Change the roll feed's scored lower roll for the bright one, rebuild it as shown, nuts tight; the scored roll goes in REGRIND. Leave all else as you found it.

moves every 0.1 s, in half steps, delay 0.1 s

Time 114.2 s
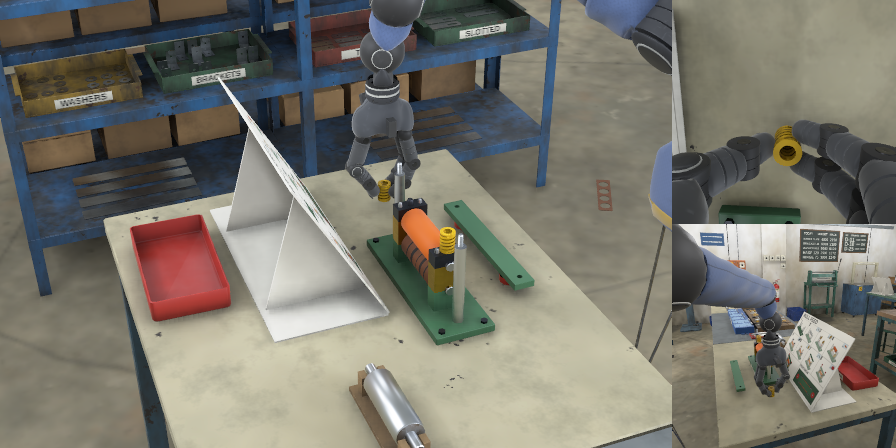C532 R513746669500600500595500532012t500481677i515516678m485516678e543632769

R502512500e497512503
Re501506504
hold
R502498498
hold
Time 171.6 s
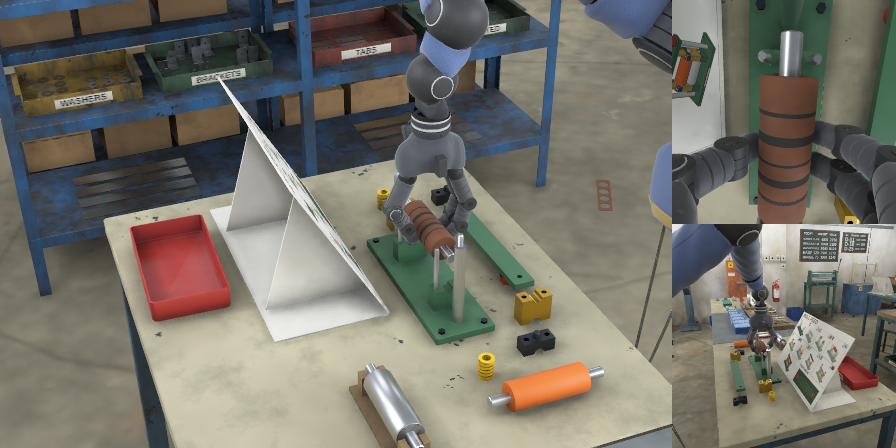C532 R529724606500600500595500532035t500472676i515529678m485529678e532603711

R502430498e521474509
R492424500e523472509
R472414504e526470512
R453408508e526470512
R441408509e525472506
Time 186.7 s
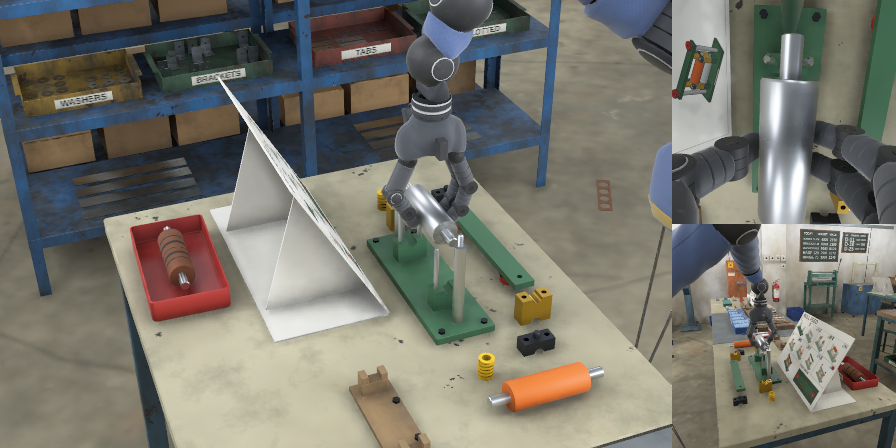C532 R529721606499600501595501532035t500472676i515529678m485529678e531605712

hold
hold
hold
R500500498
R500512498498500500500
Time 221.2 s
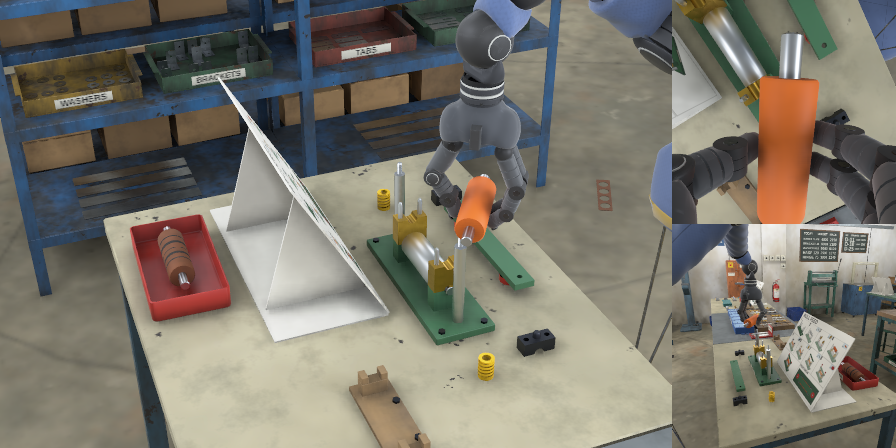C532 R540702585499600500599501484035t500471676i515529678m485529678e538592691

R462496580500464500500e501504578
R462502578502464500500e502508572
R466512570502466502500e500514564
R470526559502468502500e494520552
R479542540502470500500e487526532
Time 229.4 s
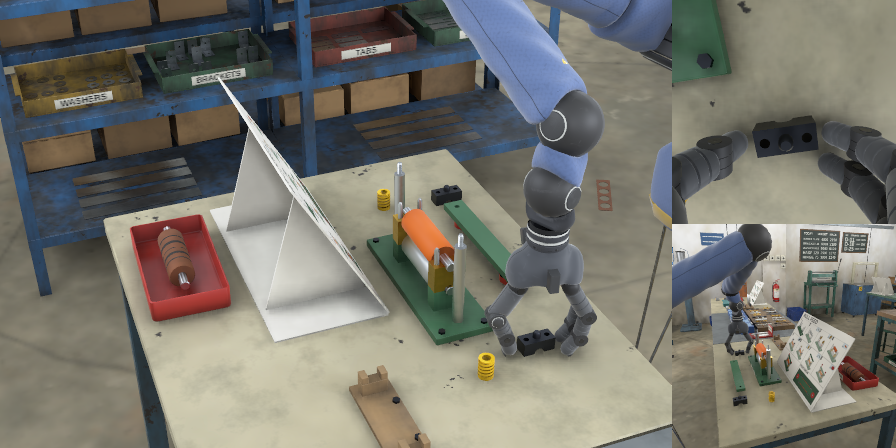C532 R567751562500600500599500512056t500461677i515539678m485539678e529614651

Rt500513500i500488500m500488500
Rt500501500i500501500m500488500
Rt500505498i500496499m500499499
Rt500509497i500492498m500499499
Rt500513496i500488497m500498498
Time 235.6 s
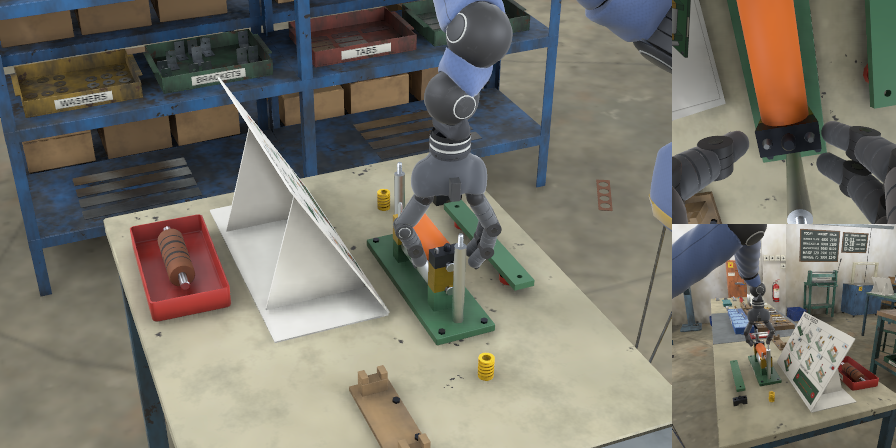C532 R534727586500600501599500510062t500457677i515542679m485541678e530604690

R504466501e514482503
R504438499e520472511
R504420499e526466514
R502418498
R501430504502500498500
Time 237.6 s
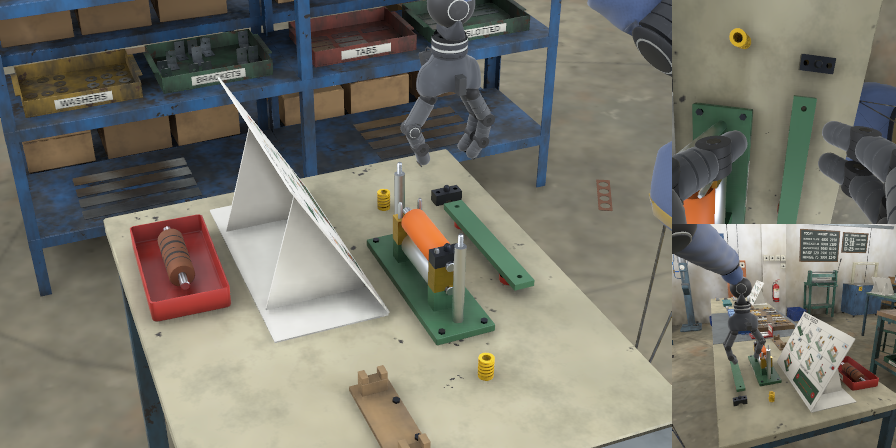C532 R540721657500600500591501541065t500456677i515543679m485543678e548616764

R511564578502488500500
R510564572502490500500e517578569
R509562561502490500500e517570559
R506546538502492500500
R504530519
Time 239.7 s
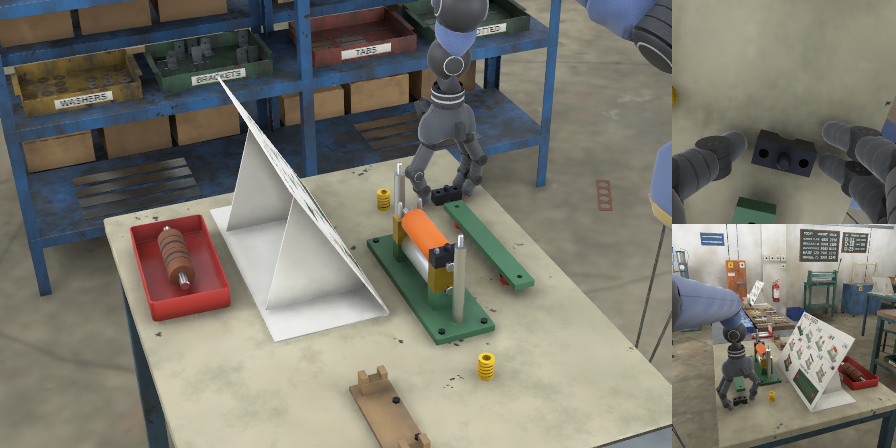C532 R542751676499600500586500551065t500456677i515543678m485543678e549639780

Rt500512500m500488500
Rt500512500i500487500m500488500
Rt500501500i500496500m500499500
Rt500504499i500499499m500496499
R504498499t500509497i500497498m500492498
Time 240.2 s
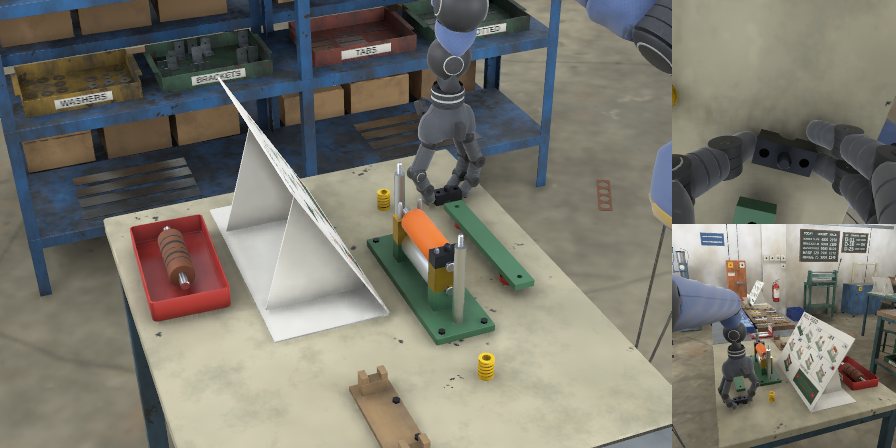C532 R542751676499600500586500551044t500465677i515529678m485535679e549639780

Rt500512496i500495497m500490497
R502494498i500495498m500490497
R502484498t500512497i500495499m500487497
R501470496t500510498i500497500
R495448485m500485497
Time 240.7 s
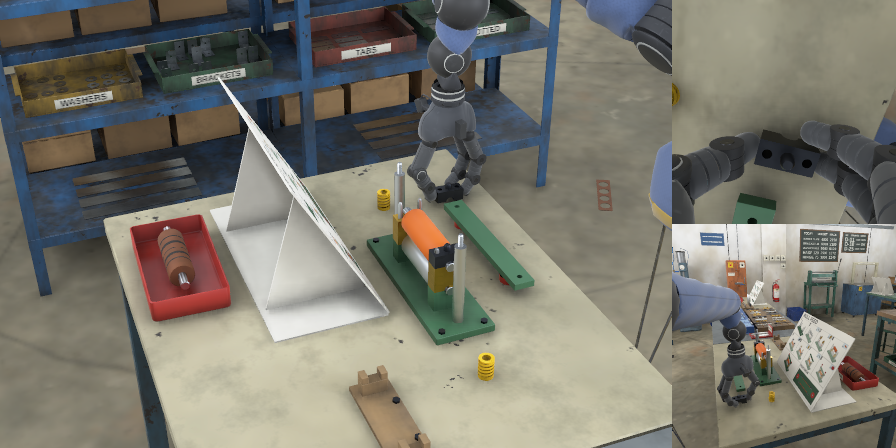C532 R542747675499600500586500551038t500468676i515522676m485536678e549639780

R490428471
R485420456e499442467
R481416447e497434458
R480416444e496438456
R478416444e498442456
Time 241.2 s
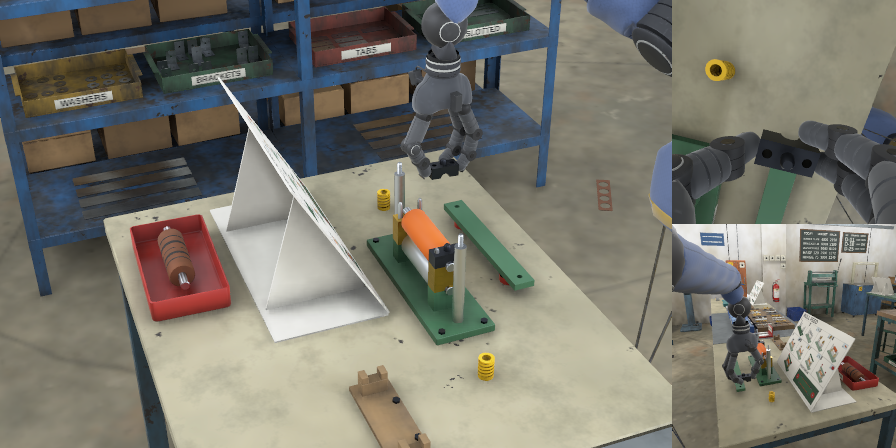C532 R537727663499600501586500551038t500468676i515522676m485536679e549622769

R478418444e498446454
R480420444e500448455
R481430449
R481442449500498500500
R475458437
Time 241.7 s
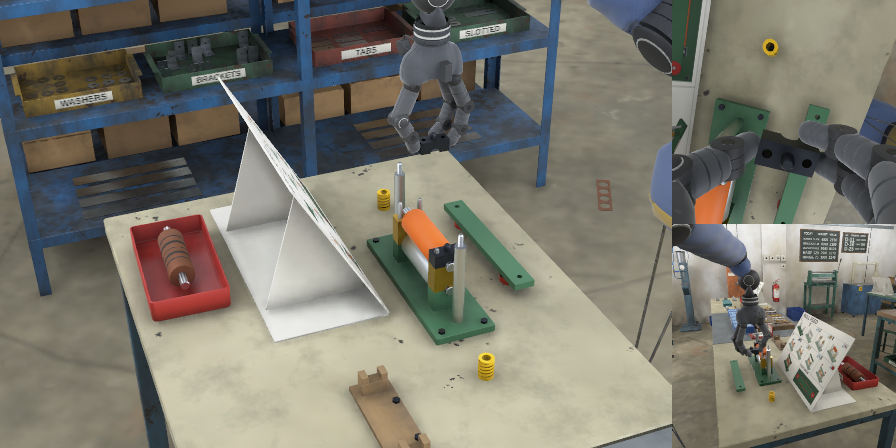C532 R530707647500600501586500551038t500468676i515522676m485536679e548607755

R470470424e481468430
R466482414e477470421
R468490415e474480422
R476504433e476494441
R485520456e478508462
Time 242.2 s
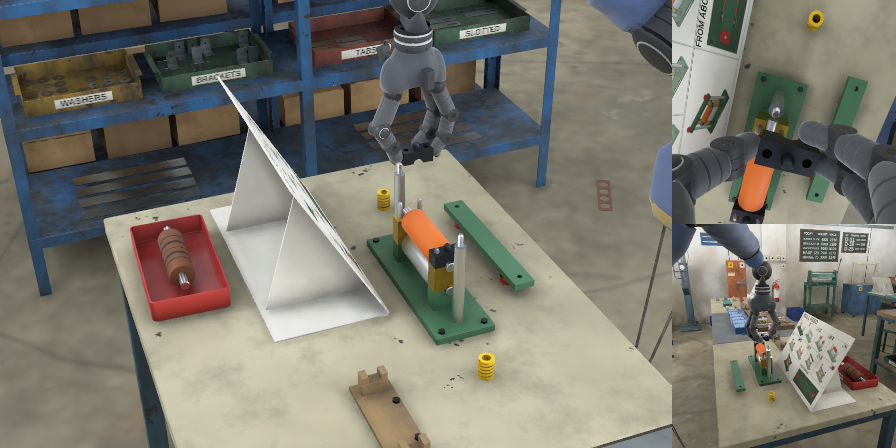C532 R522706626500600501586499551038t500468676i515522676m485536679e542599733

R493538478e477520485
R499550494e478528499
R504546501
R504530501
R504512499
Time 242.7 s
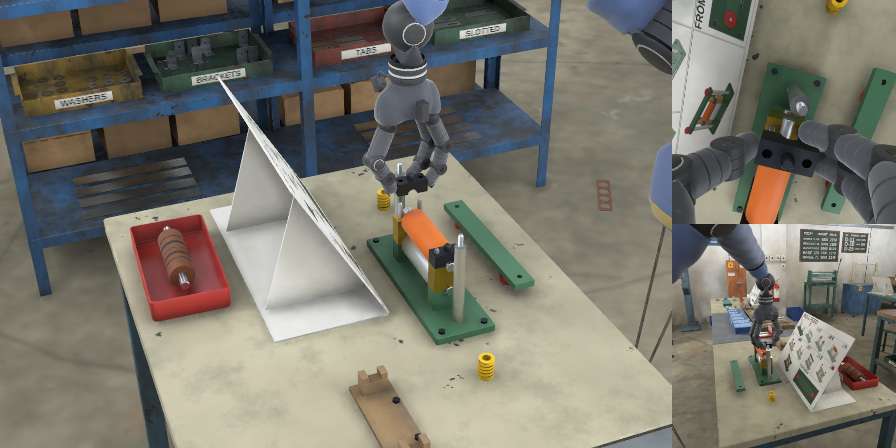C532 R521717625500600501586500551038t500468676i515522676m485536679e537604730

hold
R502496498
hold
hold
R502502500
R502508500
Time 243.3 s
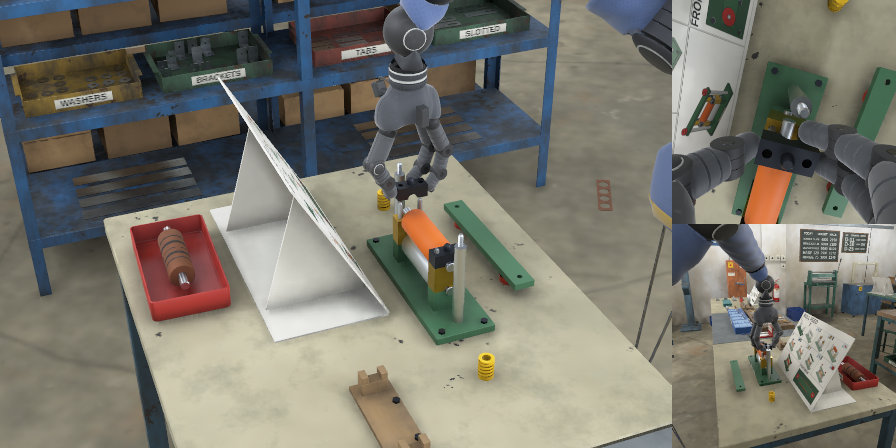C532 R521718625499600501586500551038t500468676i515522676m485536679e537604730

R502512498
R502510498
R504508499
R504506501
R502502500
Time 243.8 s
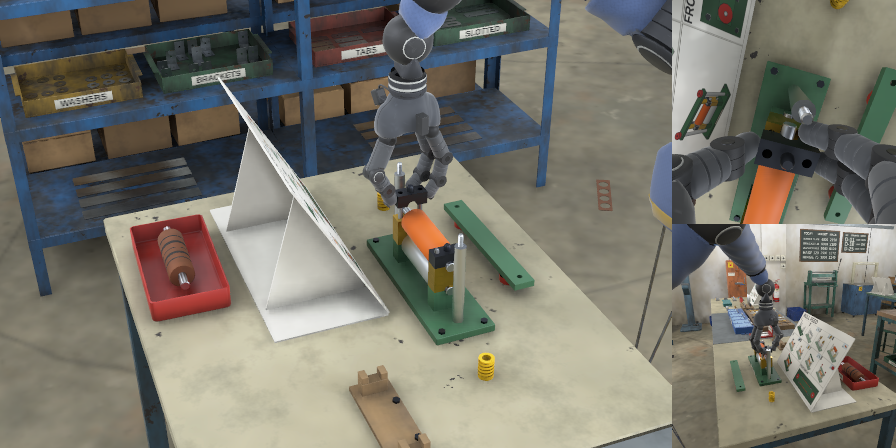C532 R521721625499600501586500551038t500468676i515522676m485536679e535606730

hold
hold
R502508498
R502518498
R502522498e492512500
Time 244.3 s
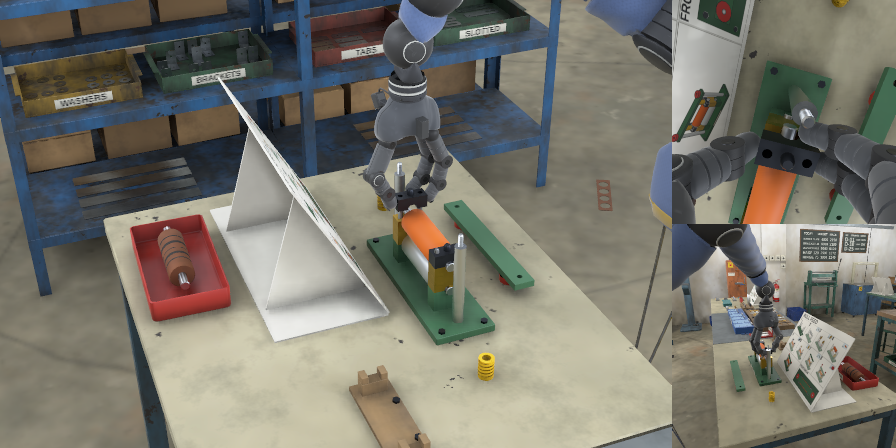C532 R521724624499600501586500552038t500469676i515522676m485536679e534608729

R504520501e494510501
R504510501
R502500498
hold
hold
R502498498t500505499m500492498
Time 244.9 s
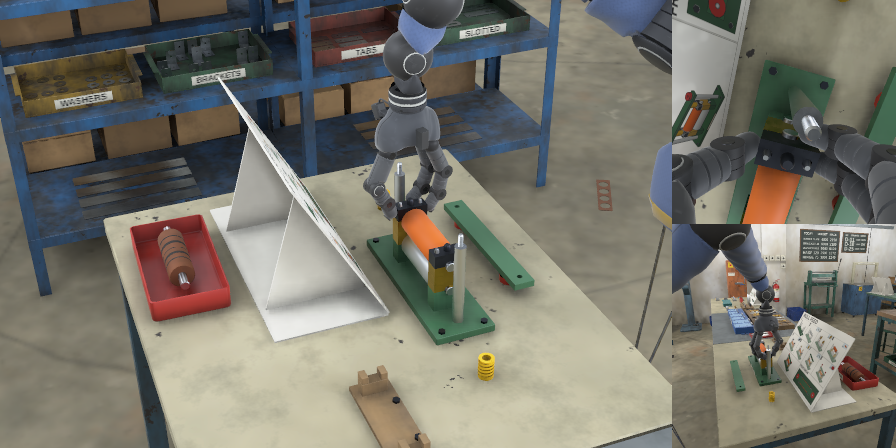C532 R521727625499600501586500552038t500468676i515522676m485536679e534608729

Rt500499500m500499500
Rt500499500i500502500m500502500
Rt500498500i500503500m500503500
Rt500497500i500505500m500504500
Rt500492500i500513501m500507500
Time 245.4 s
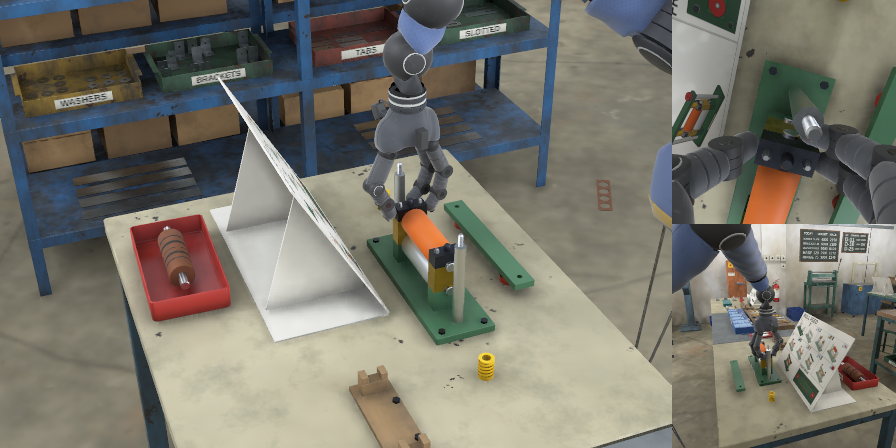C532 R521727624499600501586500551043t500466677i515524676m485539679e534608729

Rt500491500i500515502m500505500
Ri500513502m500501500
Rt500497500
Ri500504500
Ri500502500
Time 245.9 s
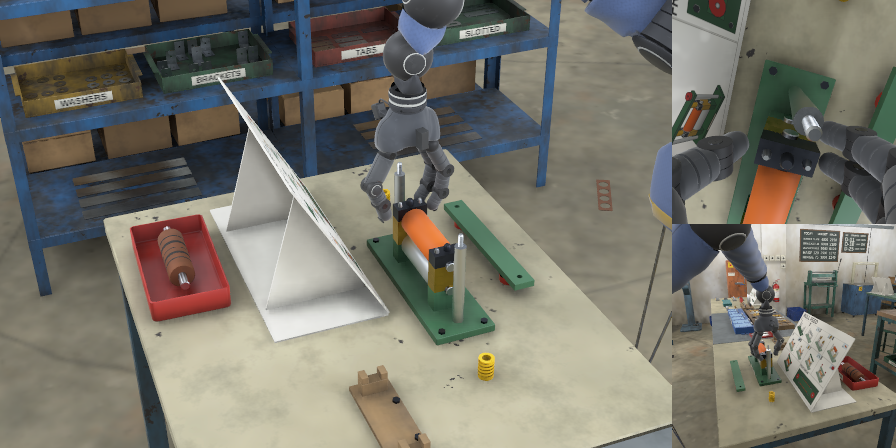C532 R521727624499600501586500551062t500457677i515540678m485543679e534608729

Rm500499499
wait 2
R502484500
R502468500
R504442499
R504420499e526468512
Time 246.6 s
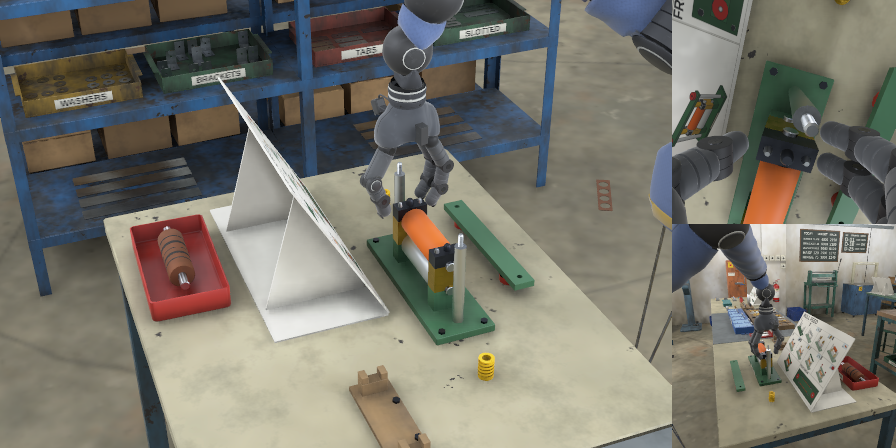C532 R521720625499600500586500551062t500457677i515541678m485541678e536606730

R504412499e530462511
R502418500e526468510
R498440516500502500500e522482521
R496466536500504500500
R490490563502506500500
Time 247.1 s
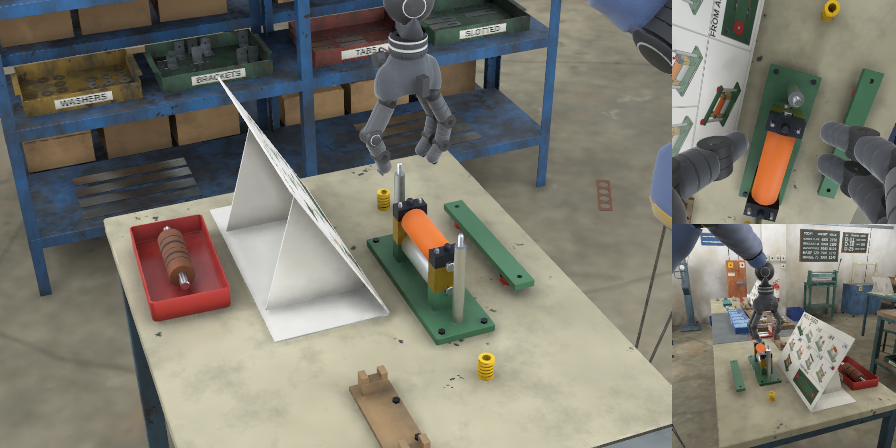C532 R520703627499600500586501551062t500457677i515541678m485541678e543599736

R487510585502510500500
R486530589500510500500e511546580
R487550583500510500500e508550574
R490564574502510500500
R489572565502510500500
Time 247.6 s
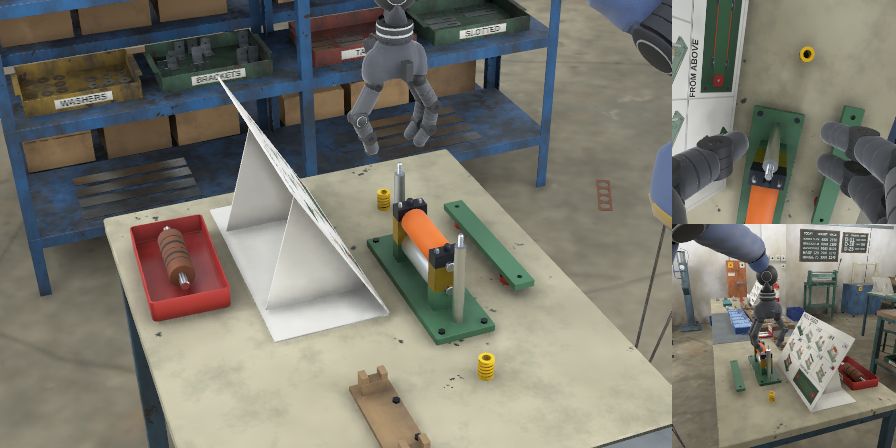C532 R516713651499600500591501542062t500457677i515541678m485541678e545611756

R490576561502510500500
R493580560502510500500e500562553
R494576554500510502500e504558546
R494568544502508502500e501552539
R498552528502506502500e497540524
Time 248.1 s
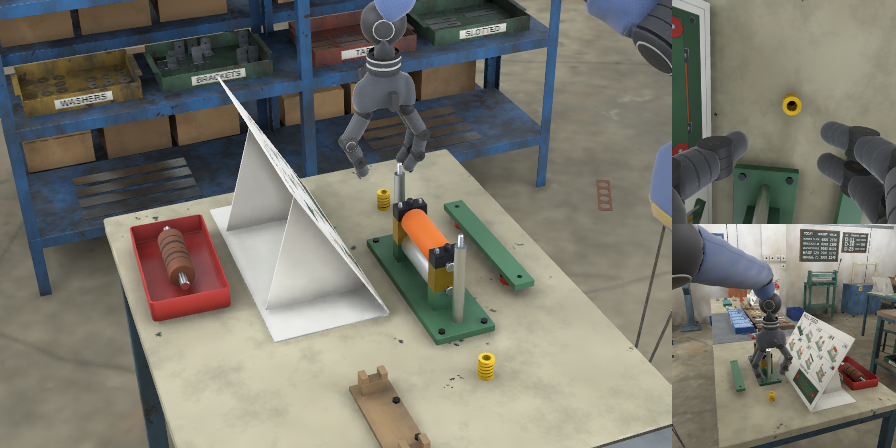C532 R513735667499600500594500534062t500457677i515541678m485541678e545627769

R500532510e495526511
R502512502500502500500e499514506
hold
hold
hold
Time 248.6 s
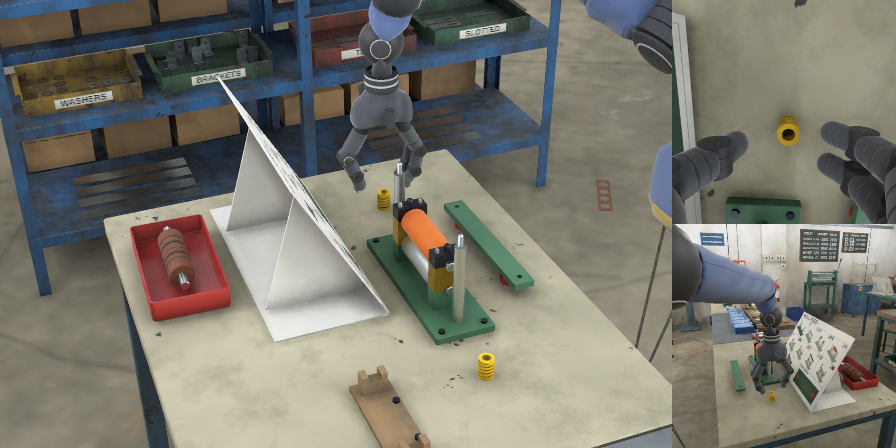C532 R512739669499600500595500532062t500457677i515541678m485541678e545630770

R504508499t500504500i500496500m500496500
R504520499t500512500i500488500m500488500
R504530501
R502536500t500502500i500498500m500498500
R502530498t500506498i500495499m500496499
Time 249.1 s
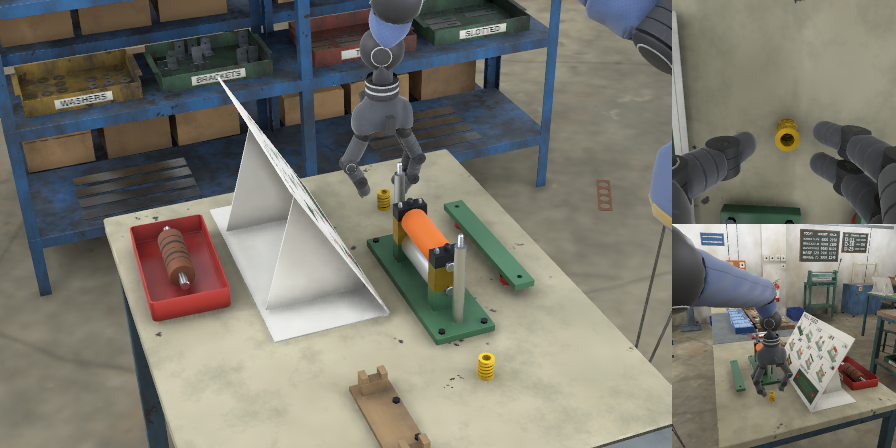C532 R512746669500600500595500532042t500467677i515531678m485532678e543633769

R502518498t500502500i500499500m500499500
R502506498t500507499i500495499m500495499
Rt500509498i500493499m500493499
Rt500500501i500499500m500500501
Rt500496501i500502501m500501501
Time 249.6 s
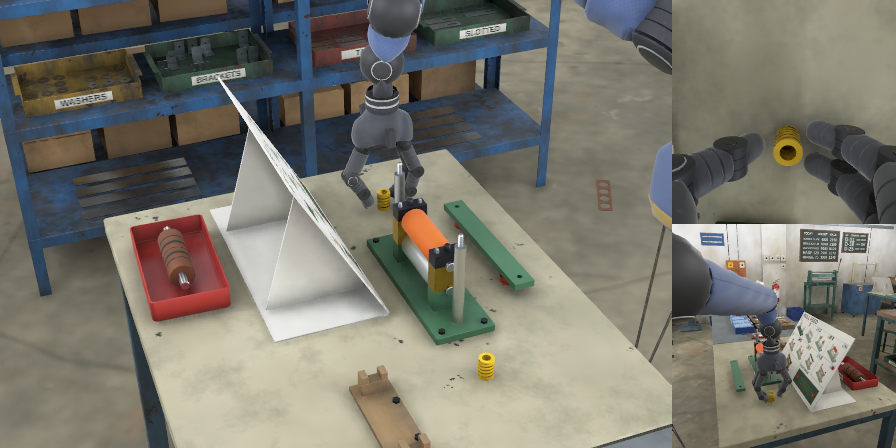C532 R512749669499600500595500532029t500475675i515526677m485527677e542634769

Rt500500502i500498501m500498501
Rt500504500m500496500
Rm500495500
Rt500505500i500495500m500495500
Rt500504500i500495500m500495500
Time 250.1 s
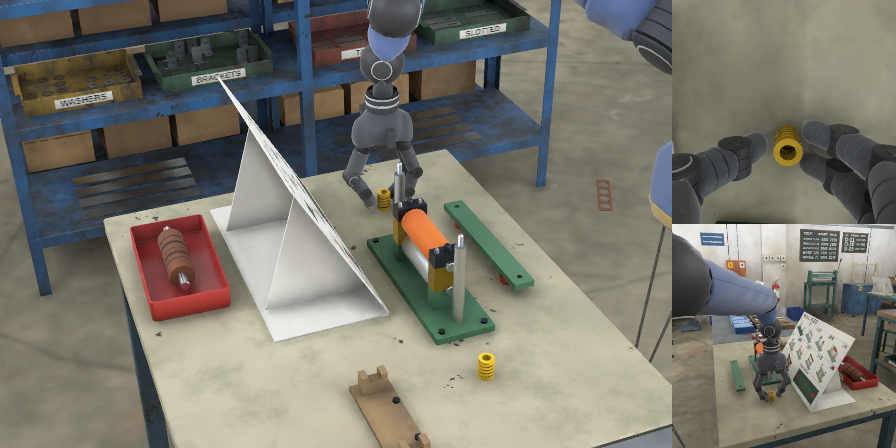C532 R512749669499600500595500532026t500476676i515524678m485524678e542634769

Rt500504500i500495500m500495500
Rt500505500i500495500m500495500
Ri500495500m500495500
Rt500499500i500499500m500495500
Rt500501500i500499500m500499500
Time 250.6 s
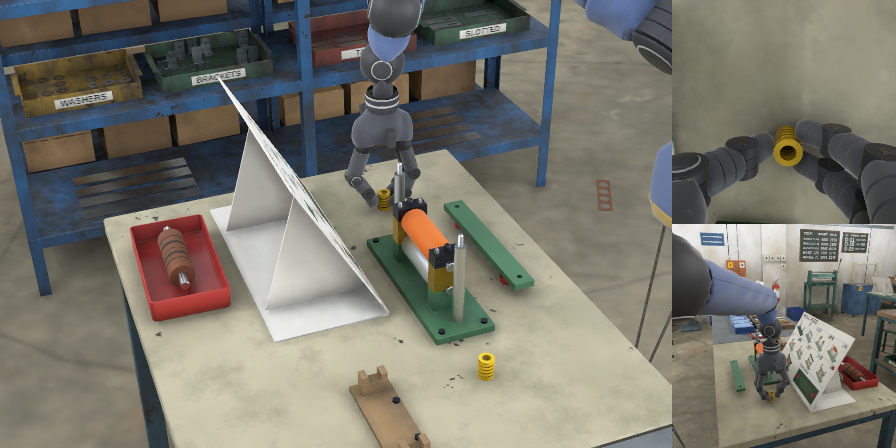C532 R512749669499600500595500532015t500481677i515518678m485518678e542634769

Rt500505499i500497499m500499499
Rt500508497i500495498m500497498
R502496498
R502484498i500494498m500495499e503494503
R503470497t500506498e508486502
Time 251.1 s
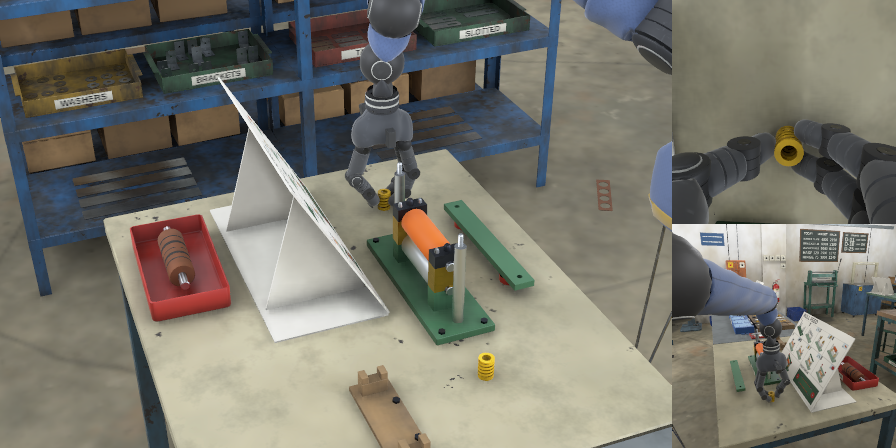C532 R512748669500600500595500532013t500482676i515518678m485517678e542633769

R505446485e508476494
R509428469e504466482
R512416456e501452469
R512412447t500507498i500493498m500495498e500446463
R512412445t500508497i500492497m500494497e501446459
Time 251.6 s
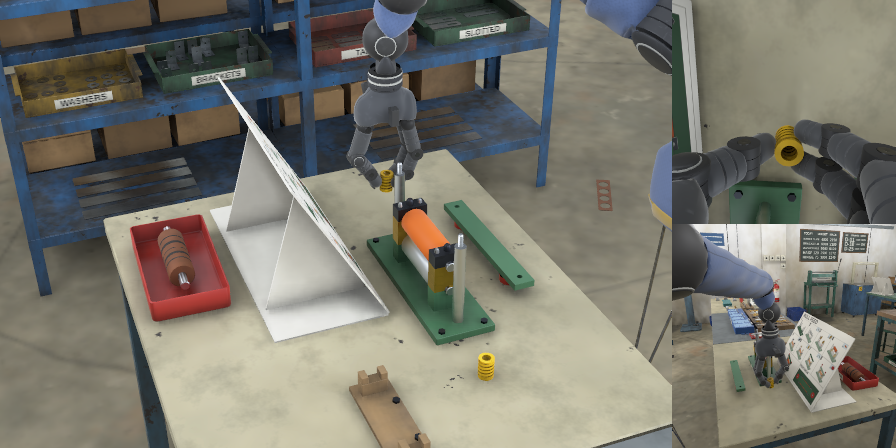C532 R514729660499600500595501532013t500482676i515518678m485517678e544621763

R512414445e503448458
R515416444m500494498e504450456
R513416443e504452456
R512426447e505456460
R513442452
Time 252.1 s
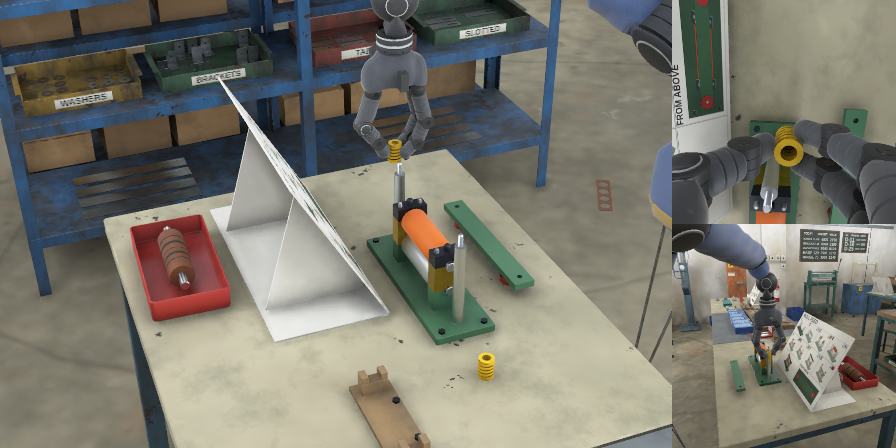C532 R517707645499600500595501532012t500482676i515517678m485516678e545606750

R513462443
R515480434t500506498i500495498m500496498
R517498426
R516512430m500496499e479490440
R511534449i500494498e477504456
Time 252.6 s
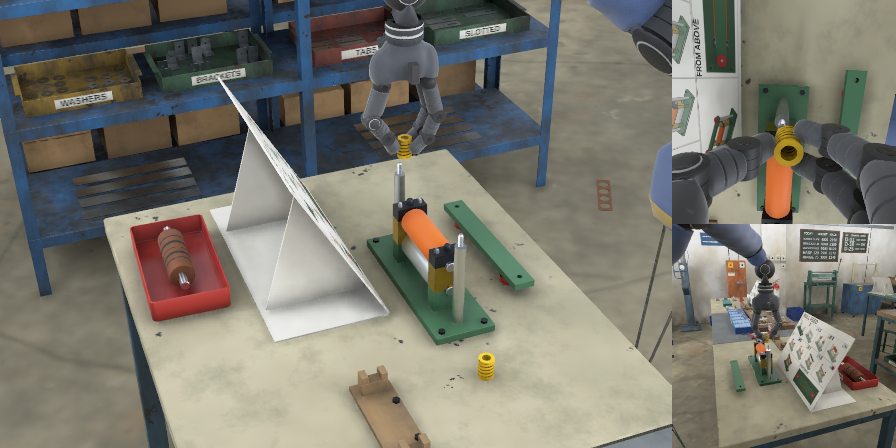C532 R521704627499600501595500532013t500482676i515518678m485517678e542599733

R509550471t500507498i500493498m500495499e475520476
R505546489t500508497i500492498m500494498
R505532497
R504514499
Rt500506498i500494498m500496498
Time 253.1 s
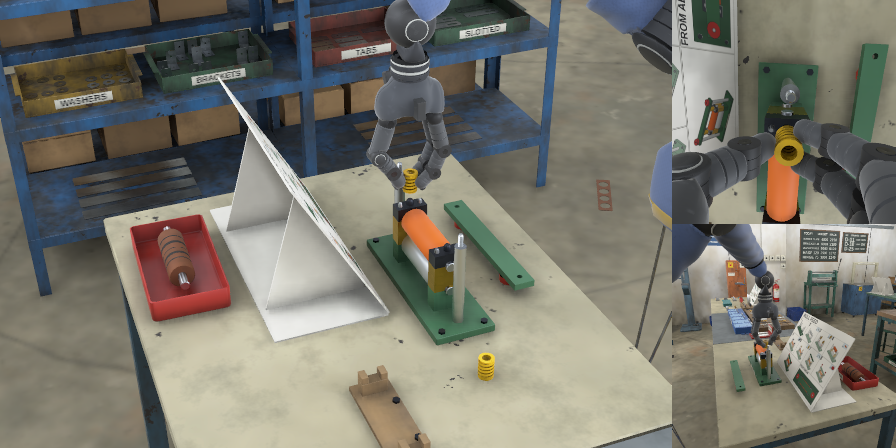C532 R522714623499600501595500532012t500482676i515518678m485516678e537603729

hold
hold
R500506500499500496500m500496499
R500514500497500493500
R500514500497500495500
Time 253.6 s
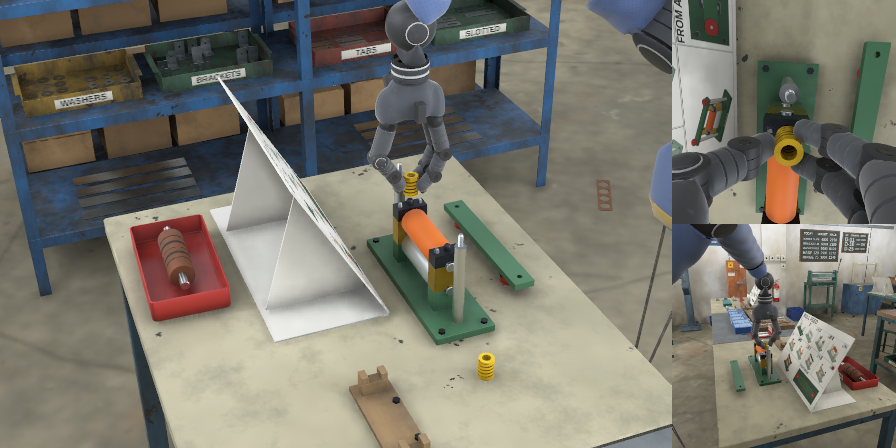C532 R522716623502600499595498532013t500482676i515518678m485517678e536605730

R502512500
R504510499
R504508499
R502504498
hold
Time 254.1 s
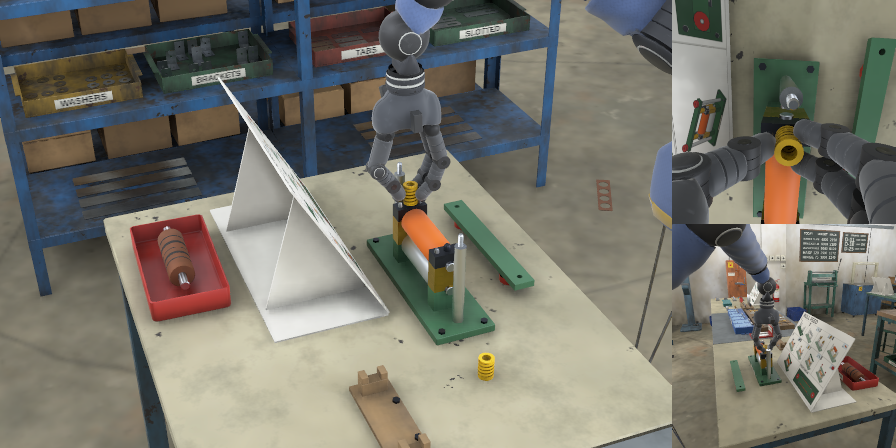C532 R522719623503600499595498532013t500482676i515518678m485517678e535607730

hold
hold
hold
Rt500504499i500496499m500497499
Rt500501500i500498500m500499500
Rt500499500i500501500m500501500
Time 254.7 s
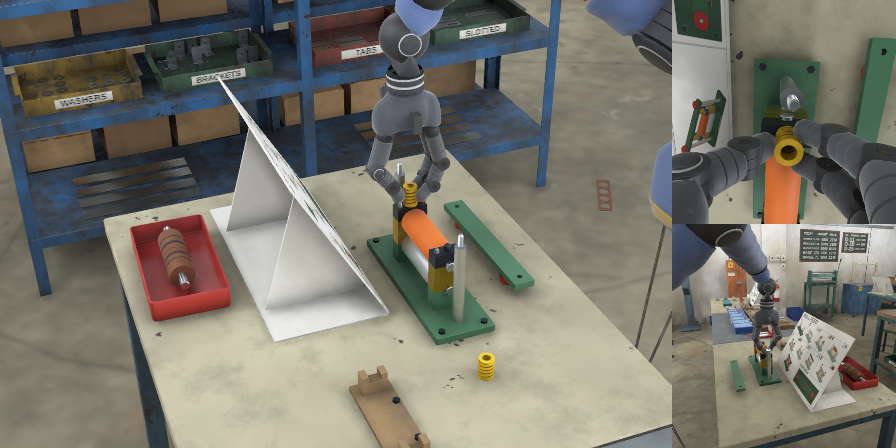C532 R521719623503600499595498532014t500481677i515518679m485517678e535607730

Rt500498500i500502500m500502500
Rt500497500i500503500m500504500
Rt500496500i500504500m500505500
Rt500492500i500508500m500509500
hold
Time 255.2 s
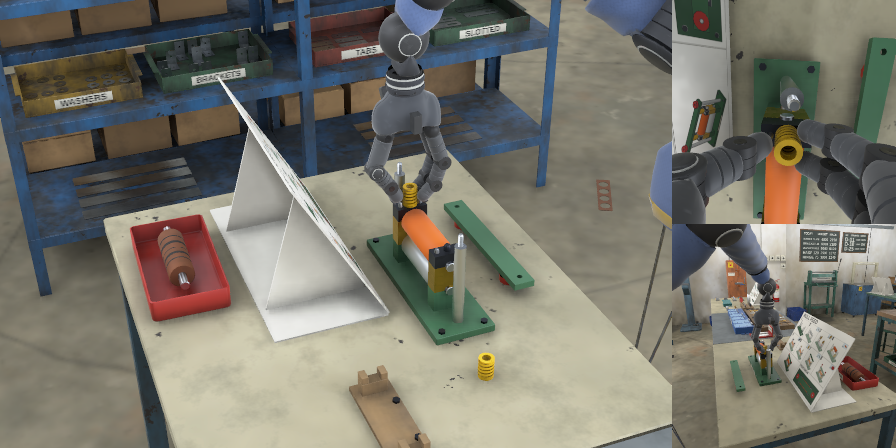C532 R521719623503600499595498532028t500474677i515525679m485524678e535607730

hold
Ri500502499
hold
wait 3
R502484498t500498500i500501500m500501500
R502470498
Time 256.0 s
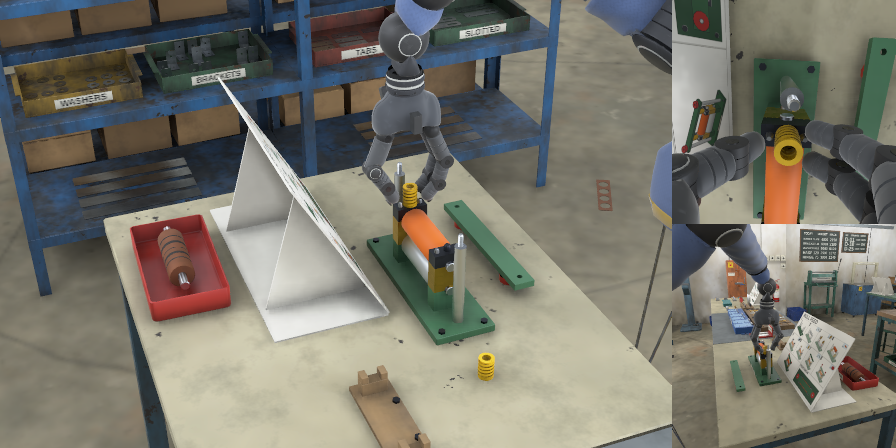C532 R521719623503600499595498532034t500472677i515528678m485528678e535607731

R504452499i500501500e515480505
R505442497e520474502
R509446479e513474487
R515462460
R523474433
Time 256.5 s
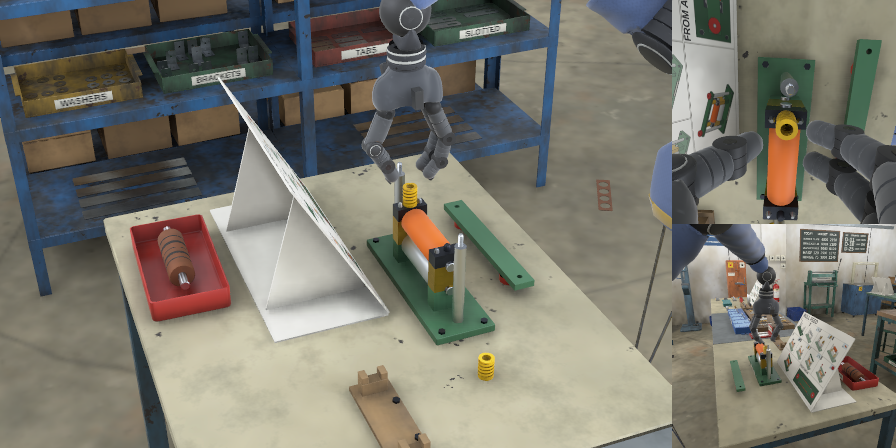C532 R523707620503600498595498532037t500470677i515529678m485529678e539600727

R530482412
R532488403502500502500e492478408
R533490401e497478405
R535490399e496486409
R535492401e493492410
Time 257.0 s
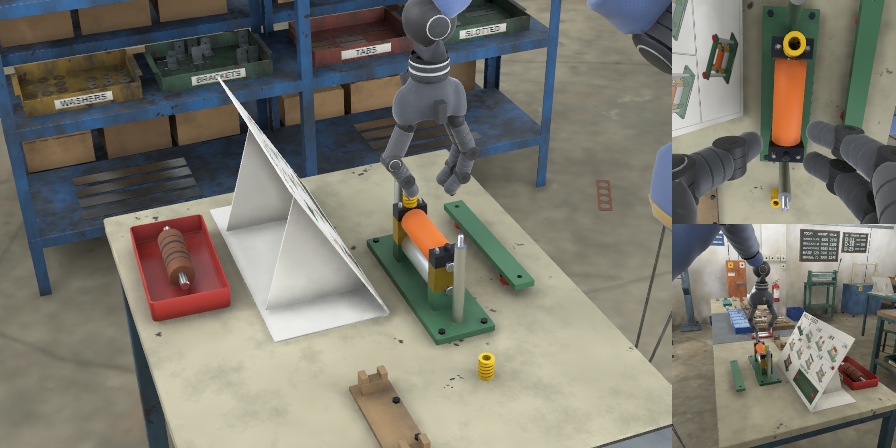C532 R530703596502600500595498532037t500470677i515529678m485529678e538593702

R534496403e496496409
R532500403500500502500
R531520407
R530542412
R525564426e483534422
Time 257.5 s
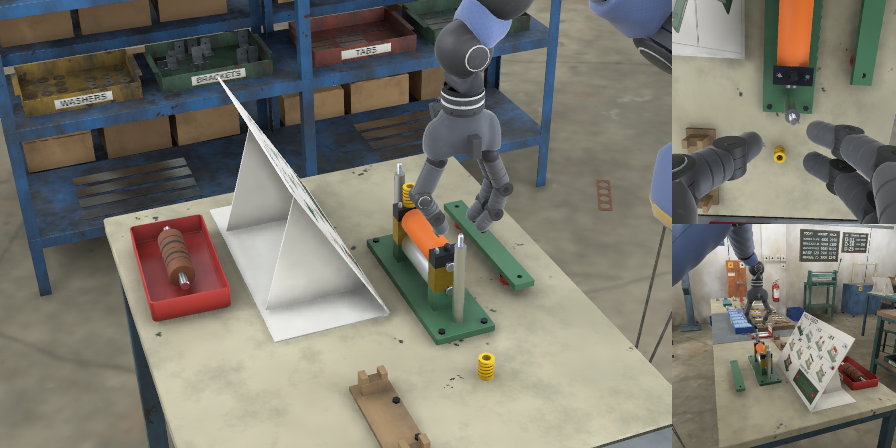C532 R540708567501600501595499532037t500470677i515529678m485529678e537594675

R520576437498500502500
R518582447
R519586451500500502500
R516584456e481548438
R512576464e485544449
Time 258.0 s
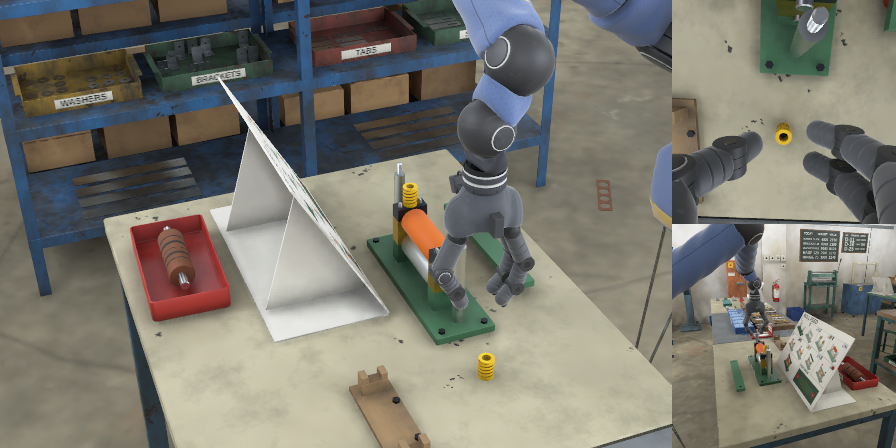C532 R544731552500600501595499532037t500470677i515529678m485529678e533605654

R509556477
R506536491498500502500
R503514497
hold
R502498500
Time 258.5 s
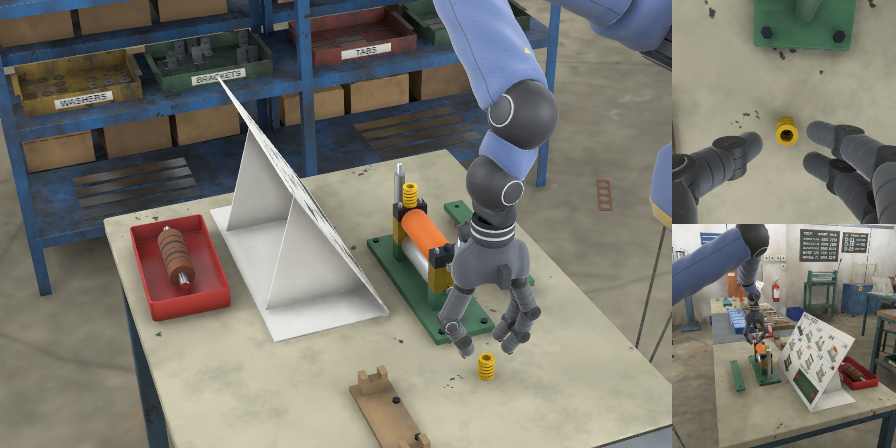C532 R545740548500600501595500532037t500470677i515529678m485529678e531611650

hold
hold
hold
R502508498
R502518498
